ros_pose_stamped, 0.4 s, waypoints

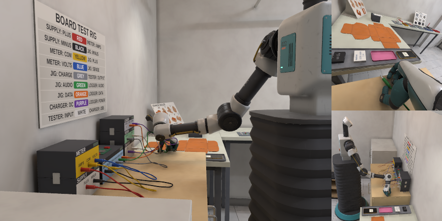R 393 -599 866, 23 -26 -94, -75 -66 0, 11, tips 17 28 106, 17 66 108, 7 44 74, -10 41 66, -21 39 59. Base. Camera 501 801 1198, -8 -99 -8, -100 8 -1
pose: {position: {x: 0.3931, y: -0.5989, z: 0.8659}, orientation: {x: 0.897, y: -0.406, z: 0.160, w: 0.073}}
gripper: {position: 0.0112}
thumb: {thumb_x: 0.0174, thumb_y: 0.0285, thumb_z: 0.1060}
index: {index_x: 0.0175, index_y: 0.0658, index_z: 0.1077}
middle: {middle_x: 0.0066, middle_y: 0.0436, middle_z: 0.0744}
ring: {ring_x: -0.0102, ring_y: 0.0405, ring_z: 0.0658}
little: {little_x: -0.0212, little_y: 0.0389, little_z: 0.0594}
base: {forward: 0.0000, left: 0.0000, turn_left: 0.000}

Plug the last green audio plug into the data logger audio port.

pose: {position: {x: 0.3921, y: -0.5980, z: 0.8627}, orientation: {x: 0.897, y: -0.406, z: 0.159, w: 0.072}}
gripper: {position: 0.0040}
thumb: {thumb_x: 0.0174, thumb_y: 0.0335, thumb_z: 0.1060}
index: {index_x: 0.0175, index_y: 0.0608, index_z: 0.1076}
middle: {middle_x: 0.0066, middle_y: 0.0436, middle_z: 0.0741}
ring: {ring_x: -0.0102, ring_y: 0.0405, ring_z: 0.0650}
little: {little_x: -0.0216, little_y: 0.0390, little_z: 0.0595}
base: {forward: 0.0002, left: -0.0001, turn_left: 0.001}
